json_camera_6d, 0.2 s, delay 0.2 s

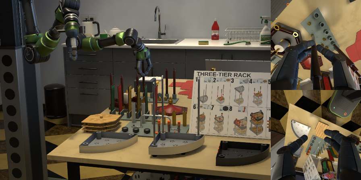R -270 -146 1896, 2 98 22, -22 -21 95, 45, tips 0 -31 145, 12 31 147, -12 31 147. L 52 -95 2509, 8 96 25, 84 -20 50, 3, tips 0 8 143, 12 -12 146, -12 -11 146. Base. Camera 639, -2 -97 -22
{"right": {"position": [-0.270, -0.146, 1.896], "rotation": [-0.976, 0.070, -0.206, -0.216, -0.211, 0.953], "gripper": 0.045, "thumb": [0.000, -0.031, 0.145], "index": [0.012, 0.031, 0.147], "middle": [-0.012, 0.031, 0.147]}, "left": {"position": [0.052, -0.095, 2.509], "rotation": [-0.532, -0.175, 0.829, 0.843, -0.201, 0.498], "gripper": 0.003, "thumb": [0.000, 0.008, 0.143], "index": [0.012, -0.012, 0.146], "middle": [-0.012, -0.011, 0.146]}, "base": [0.000, 0.000, 0.000]}

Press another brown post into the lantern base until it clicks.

{"right": {"position": [-0.269, -0.146, 1.896], "rotation": [-0.976, 0.070, -0.206, -0.216, -0.211, 0.953], "gripper": 0.045, "thumb": [0.000, -0.032, 0.145], "index": [0.012, 0.030, 0.146], "middle": [-0.012, 0.030, 0.146]}, "left": {"position": [-0.051, -0.085, 2.462], "rotation": [-0.532, -0.181, 0.827, 0.843, -0.202, 0.498], "gripper": 0.000, "thumb": [0.000, 0.000, 0.139], "index": [0.012, -0.002, 0.142], "middle": [-0.012, -0.005, 0.143]}, "base": [0.000, 0.000, 0.000]}
